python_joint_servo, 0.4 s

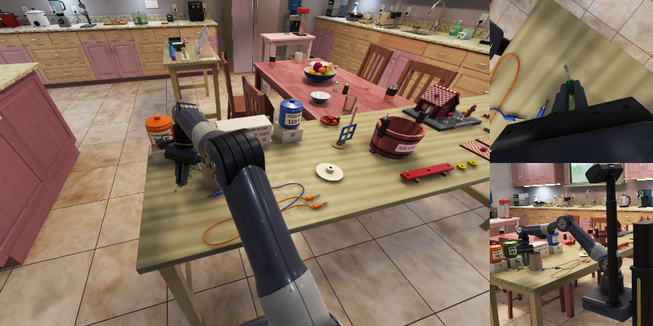R joints -15 56 39 19 101 -130, 578 216 78, -34 23 -91, 56 83 0, 13. Torso joints 393. Base. Head -14 40. Camera 24 133 588, 74 -19 -64, -24 -97 0
arm.servo_j([-0.268, 0.969, 0.681, 0.330, 1.768, -2.262])
arm.gripper.move(0.013)
torso.move(0.393)
base.move(0.000, 0.000, 0.000)
head.move(-0.246, 0.694)

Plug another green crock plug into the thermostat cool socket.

arm.servo_j([-0.236, 0.932, 0.734, 0.383, 1.655, -2.016])
arm.gripper.move(0.009)
head.move(-0.249, 0.694)
